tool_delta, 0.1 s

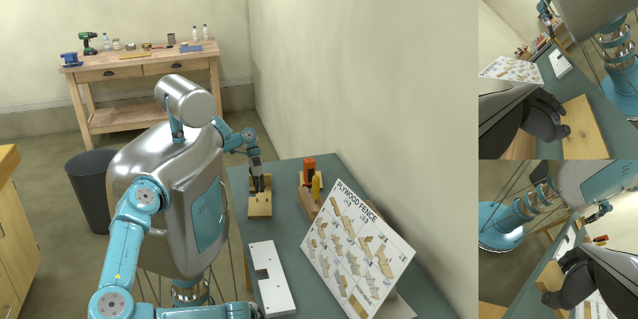R -18 970 792, 37 93 2, -7 0 100, 50, tips 16 15 124, 21 80 125, 4 80 125. L 2 958 1513, 0 100 3, -30 -3 95, 18, tips 15 -30 125, 24 -63 126, 6 -64 125. Base. Camera 1055, -4 47 88, 100 8 0

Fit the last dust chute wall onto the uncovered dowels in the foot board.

R500500500500500500485t502533491i500478495m501486497 L500500500500500500501t500500500i500500500m500500501 B500502502
